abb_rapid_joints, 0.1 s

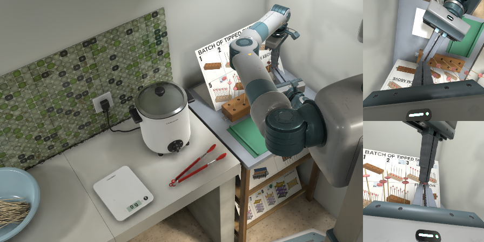R joints 8 -3 -24 92 113 25 66, 725 -65 173, 100 2 -1, 2 -100 0, 5. L joints 82 -3 -92 49 -95 83 -89, 724 -63 202, 0 0 -100, -62 79 0, 2. Torso joints 814. Base. Camera -636 684 1518, 66 -15 -74, -29 -95 -8
T_ROB_R: MoveAbsJ [7.5,-2.5,-24.0,92.2,113.2,25.2,65.5], vmax, fine, tool0;
T_ROB_R: g_MoveTo 5.4;
T_ROB_L: MoveAbsJ [81.7,-3.1,-92.4,49.5,-95.4,83.0,-88.9], vmax, fine, tool0;
T_ROB_L: g_MoveTo 1.6;
Set_torso [814.1];
Set_base [0.0,0.0,0.0];

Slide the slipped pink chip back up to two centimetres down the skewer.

T_ROB_R: MoveAbsJ [7.5,-2.5,-24.0,92.4,113.1,25.1,65.6], vmax, fine, tool0;
T_ROB_R: g_MoveTo 7.7;
T_ROB_L: MoveAbsJ [81.4,-3.2,-92.6,49.4,-95.5,82.8,-88.9], vmax, fine, tool0;
T_ROB_L: g_MoveTo 0.0;
Set_base [-0.1,-0.1,0.0];
